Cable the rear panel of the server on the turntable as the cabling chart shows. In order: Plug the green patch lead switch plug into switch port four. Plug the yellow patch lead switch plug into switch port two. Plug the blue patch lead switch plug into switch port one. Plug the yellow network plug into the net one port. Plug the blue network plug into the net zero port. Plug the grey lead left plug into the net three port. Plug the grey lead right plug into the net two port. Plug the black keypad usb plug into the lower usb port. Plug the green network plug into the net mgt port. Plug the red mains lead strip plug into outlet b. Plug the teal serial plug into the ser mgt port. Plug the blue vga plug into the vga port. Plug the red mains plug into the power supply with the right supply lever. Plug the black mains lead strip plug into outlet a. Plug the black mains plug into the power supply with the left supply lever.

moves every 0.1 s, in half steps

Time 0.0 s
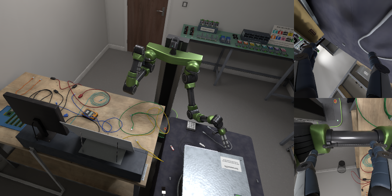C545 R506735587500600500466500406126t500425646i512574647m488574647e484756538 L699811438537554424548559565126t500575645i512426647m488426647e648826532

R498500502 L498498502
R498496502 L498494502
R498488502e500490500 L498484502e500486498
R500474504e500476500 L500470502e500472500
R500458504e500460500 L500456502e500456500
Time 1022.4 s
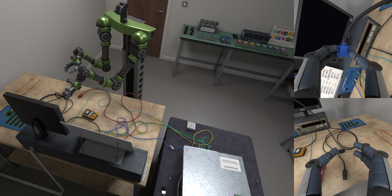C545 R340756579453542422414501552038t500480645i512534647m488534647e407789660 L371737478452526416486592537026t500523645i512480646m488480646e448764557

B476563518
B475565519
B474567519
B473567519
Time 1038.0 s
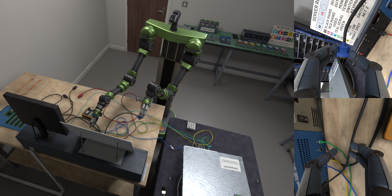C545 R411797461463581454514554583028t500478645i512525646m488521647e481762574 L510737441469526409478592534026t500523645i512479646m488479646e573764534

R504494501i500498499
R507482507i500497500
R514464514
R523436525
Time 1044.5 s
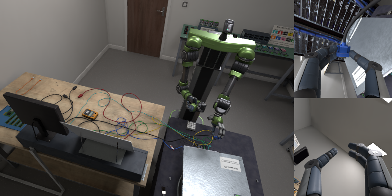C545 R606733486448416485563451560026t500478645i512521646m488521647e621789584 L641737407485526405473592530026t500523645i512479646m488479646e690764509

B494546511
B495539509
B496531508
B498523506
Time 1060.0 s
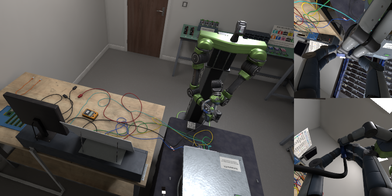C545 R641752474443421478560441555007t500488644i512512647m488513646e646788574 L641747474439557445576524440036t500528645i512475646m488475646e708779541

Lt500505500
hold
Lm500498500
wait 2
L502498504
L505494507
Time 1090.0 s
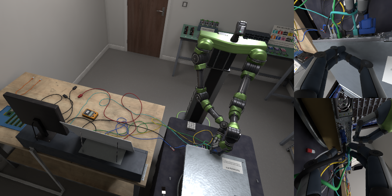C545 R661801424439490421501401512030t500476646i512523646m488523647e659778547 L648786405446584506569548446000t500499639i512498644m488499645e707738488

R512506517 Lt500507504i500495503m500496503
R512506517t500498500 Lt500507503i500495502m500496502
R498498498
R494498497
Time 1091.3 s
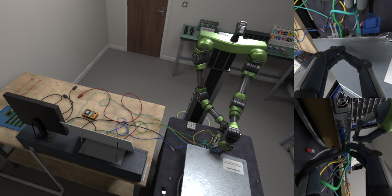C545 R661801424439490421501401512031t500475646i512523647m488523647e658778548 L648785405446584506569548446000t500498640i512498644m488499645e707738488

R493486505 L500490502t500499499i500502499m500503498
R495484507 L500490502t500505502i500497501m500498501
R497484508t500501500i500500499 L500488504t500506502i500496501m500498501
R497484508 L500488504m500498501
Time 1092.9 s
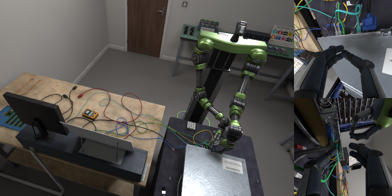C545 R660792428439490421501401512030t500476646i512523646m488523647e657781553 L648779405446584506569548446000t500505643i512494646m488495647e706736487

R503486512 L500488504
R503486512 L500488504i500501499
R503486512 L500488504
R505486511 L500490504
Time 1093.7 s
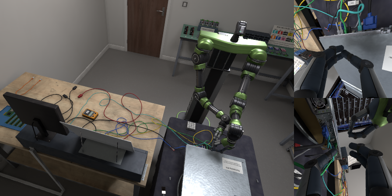C545 R662788432439490421501401512030t500476646i512523646m488523647e656782555 L648776405446584506569548446000t500504643i512494646m488496647e706736487

R505488511 L500488504
R505488509 L500490504
hold
L500496502t500499500
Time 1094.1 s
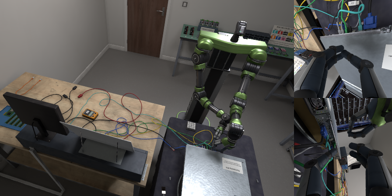C545 R663787433439490421501401512030t500476646i512523646m488523647e656782555 L648774405446584506569548446000t500504643i512494646m488496647e706736487

hold
hold
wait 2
R498492502e500492498 L500490504e500488498
R498478502e500480498 L500478504e500474498
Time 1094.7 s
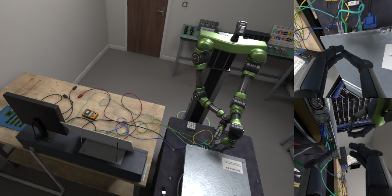C545 R663786433439490421501401512030t500476646i512523646m488523647e656782556 L648774405446584506569548446000t500503643i512494646m488496647e706735487

R498462502e500462498 L500462504m500502499e500458498
R500446504e500450498 L500446504e500444496
R500432504e501442496 L500430504t500499500e500434496
R500428504e501440496 L500428502e500432496
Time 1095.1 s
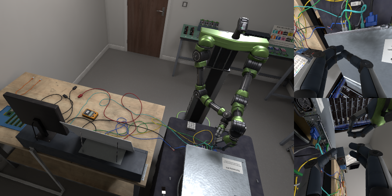C545 R663778433439490421501401512030t500476646i512523646m488523647e656775556 L648765405446584506569548446000t500503643i512494646m488496647e706729487

R500432502e501440496 L500432502e500432496
R500438502e501440496 L500440502e500436496
R500442500e500442496 L500442502e500436498
R500444502e500442496 L500442504e500438498
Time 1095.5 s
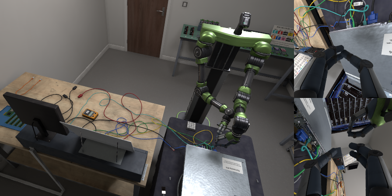C545 R663768433439490421501401512030t500476646i512523646m488523647e656766556 L648756405446584506569548446000t500503644i512494646m488496647e706719487

R500442502e500442498 L500440504m500503499e500438498
R500442502e500442498 L500442504e500438498
R500440502e500442498 L500442504t500499500e500438498
R500442502e500442498 L500444504e500438498
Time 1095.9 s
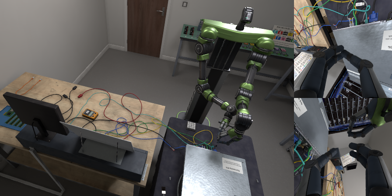C545 R663759433439490421501401512030t500476646i512523646m488523647e656757556 L648747405446584506569548446000t500503644i512494646m488496647e706710487

R500448502e500442498 L500448502e500438498
R500458502e500446498 L500458502e500444498
Re500462498 Le500460498
L500486504
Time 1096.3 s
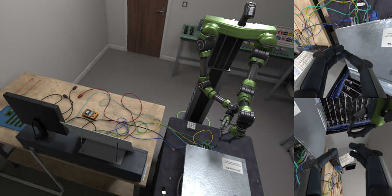C545 R663753433439490421501401512030t500476646i512523646m488523647e656749556 L648741405446584506569548446000t500503644i512494646m488496647e706702487

hold
hold
hold
R466506504505500491500 L501502510500498496500
R430514507511500478500 L504510518499496490500t500505501i500496500m500497500
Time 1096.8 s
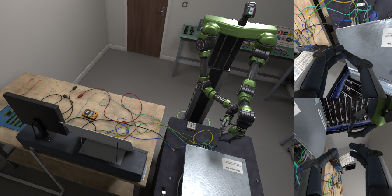C545 R662754433439491421500401511030t500476646i512523646m488523647e656748556 L648741405446584506569548446000t500503644i512494646m488496647e706702487

R385522512515498462500 L504520532496494484500t500517502i500486501m500485501
R357520518515494446500 L503530542495492478500t500525501i500479500m500477500
R347498531508490433500 L505542554493492475500t500521500i500482500m500479500
R352468544497486424500 L506548562493490473500
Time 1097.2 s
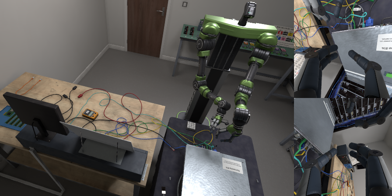C545 R645757434440509420480402504030t500476646i512523646m488523647e647752561 L649744409453588503574541447026t500522645i512479647m488480648e704708491

R370430558482486422500 L511556569491488475500t500505500m500494499
R388400570474488419500 L514560577489486475500
R406382584468492417500 L518564582487486477500
R419374595467496415500 L522564584485486480500
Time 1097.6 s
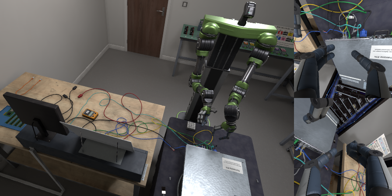C545 R622746444456527414436424509030t500476646i512523646m488523647e639754572 L650755421468594494583526451041t500530645i512471647m488471647e703719502

R426384604474500417500 L525562586484486482500
R433398611480500418500 L526558583484486484500
R440418616488500423500 L530550579484484484500
R446434618495498426500 L531540573484484484500
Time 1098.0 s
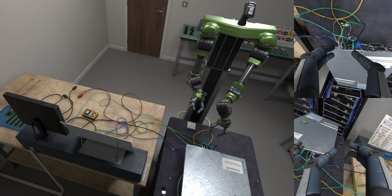C545 R611729461470533411409461516030t500476646i512523646m488523647e636755579 L655764434478596483589513456042t500530645i512471647m488471647e706732514

R454450619500498432500 L530530565482484484500
R462460614502496437500 L529522557482484484500
R473472592502496453500 L523516541486488488500
R484482564 L516510528491492493500
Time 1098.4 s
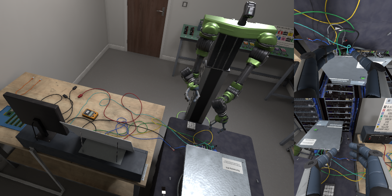C545 R604722479485541410401494514030t500476646i512523646m488523647e635755582 L659769443487595473593502463042t500530645i512471647m488471647e708739524

R492492535 L510504515
hold
hold
R502500502500500498500
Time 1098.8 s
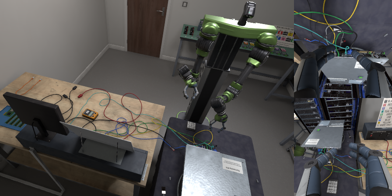C545 R603721483488543410401500513030t500476646i512523646m488523647e635755583 L660770444489595471594500465042t500530645i512471647m488471647e709740525

hold
hold
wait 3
R504498501 L504498500
hold
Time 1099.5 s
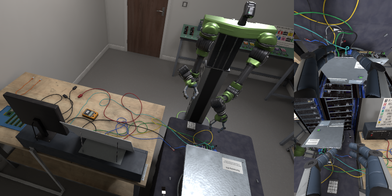C545 R603721483488542410401500513030t500476646i512523646m488523647e635755583 L660769445489595471594500465042t500530645i512471647m488471647e709740525

R504498501
R504498501
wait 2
B500499500
B500497500
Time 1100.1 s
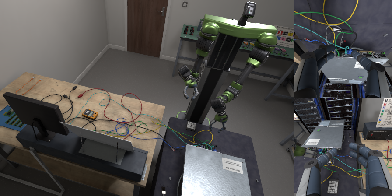C545 R603721483488542410401500513030t500476646i512523646m488523647e635755583 L660769444489595471594500465042t500530645i512471647m488471647e709740525

B499494500
B499490500
B498486500
B498482499
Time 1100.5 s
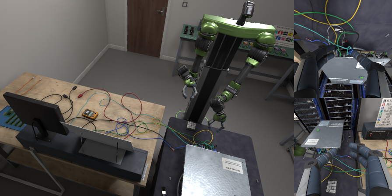C545 R600721484488543410401500513030t500476646i512523646m488523647e631755585 L657769446489595471594500465042t500530645i512471647m488471647e705740527

B498479499
L500498502 B497476500
B497473500
B497470499
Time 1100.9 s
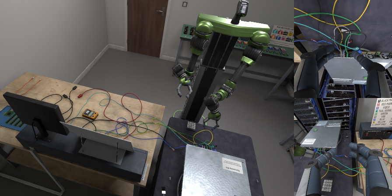C545 R590721488488543410401500514030t500476646i512523646m488523647e622755589 L647769449489595471594500465042t500530645i512471647m488471647e696740530

B496467499
L500500502 B495463499
B495460499
B496457499
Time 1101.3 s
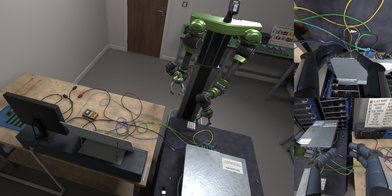C545 R575721493488542410401500514030t500476646i512523646m488523647e607755594 L632769455489595471593500465042t500530645i512471647m488471647e681740536

B495455499
B495452499
B494449499
B494447499
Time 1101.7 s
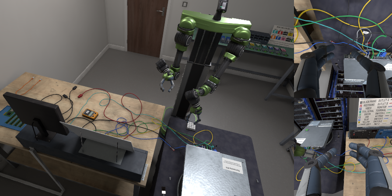C545 R555721501487543410401500514030t500476646i512523646m488523647e588755601 L612770462489595471593500464042t500530645i512471647m488471647e661740543

B493445499
B493443499
B493440499
B493439498
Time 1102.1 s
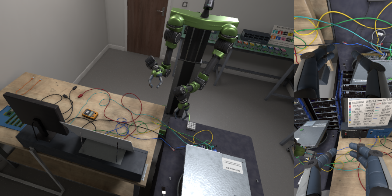C545 R532721510487542410401500514030t500476646i512523646m488523647e565755610 L588769471489595471593500464042t500530645i512471647m488471647e638740551

B493437498
B493436499
B493434499
B492433498
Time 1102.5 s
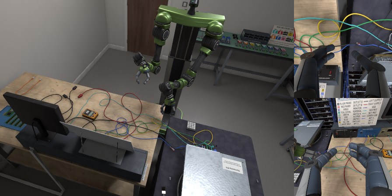C545 R505721520487543410401500515030t500476646i512523646m488523647e539755620 L562770481489595471593500464042t500530645i512471647m488471647e612740561

B492432498
B492431499
B492430499
B492430498
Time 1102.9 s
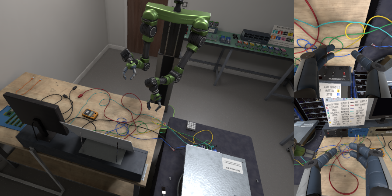C545 R477721532486542411401500515030t500476646i512523646m488523647e511755632 L533770492488595471593500463042t500530645i512471647m488471647e584740572

B492429498
B492429499
B492429499
B492430498
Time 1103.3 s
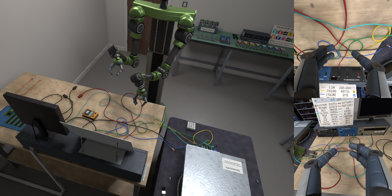C545 R448721543486543411401500516030t500476646i512523646m488523647e482755643 L504770503488595471593500463042t500530645i512471647m488471647e555740583

B492430498
B492430499
B492431499
B492432498
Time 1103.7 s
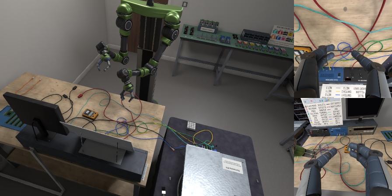C545 R419721555486542411401500516030t500476646i512523646m488523647e454755654 L475770515488595471593500462042t500530645i512471647m488471647e526740594

B492433498
B492434499
B493436499
B493437498
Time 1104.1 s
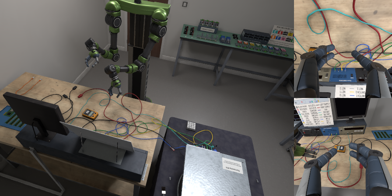C545 R392721566485542411401500517030t500476646i512523646m488523647e427755665 L448770526488595471592500462042t500530645i512471647m488471647e499740605

B493439498
B493441499
B494443499
B494445499
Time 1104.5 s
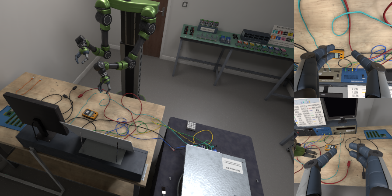C545 R368721576485542411401500517030t500476646i512523646m488523647e403755675 L423770535488595471592500461042t500530645i512471647m488471647e475740614

B494447499
B494449499
B494452499
B495455499
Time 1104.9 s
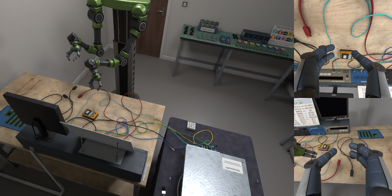C545 R347721585484542411402500517030t500476646i512523646m488523647e383755684 L402770544488595472592500461042t500530645i512471647m488471647e455740623

B495458499
B495461499
B496464499
B496466499
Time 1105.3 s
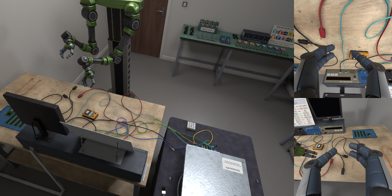C545 R333721591484542411402500518030t500476646i512523646m488523647e367755691 L388770550488595472592500461042t500530645i512471647m488471647e438740629

B496469499
B497473500
B498477500
B498480500
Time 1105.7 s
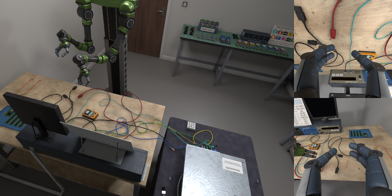C545 R319721597484542411402501518030t500476646i512523646m488523647e356755696 L374769556488595471592500461042t500530645i512471647m488471647e427740634

B498483499
B498486499
B499490500
B499494500
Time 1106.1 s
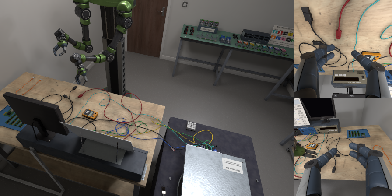C545 R314721599484542411402500518030t500476646i512523646m488523647e350755698 L369770558488595472592500461042t500530645i512471647m488471647e421740636

hold
hold
hold
hold
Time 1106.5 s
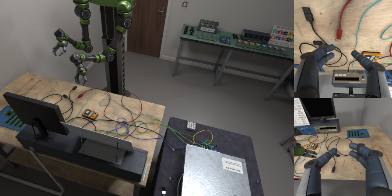C545 R314721599484542411402500518030t500476646i512523646m488523647e350755698 L368770558488595472592500461042t500530645i512471647m488471647e421740637

hold
hold
hold
hold
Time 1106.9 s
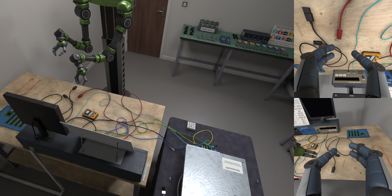C545 R313721599484542411402500518030t500476646i512523646m488523647e350755698 L368770558488595472592500461042t500530645i512471647m488471647e421740637

hold
L487536490500498500500
L469576480500496500500
L461612475500494500500
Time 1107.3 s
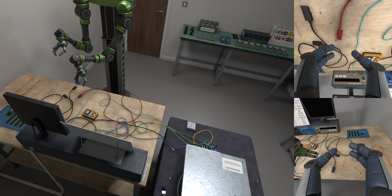C545 R313721599484542411402500518030t500476646i512523646m488523647e350755698 L366774557488595472592500461042t500530645i512471647m488471647e420739636

L465620478500494500500
L476592487
hold
L498520498498498502500
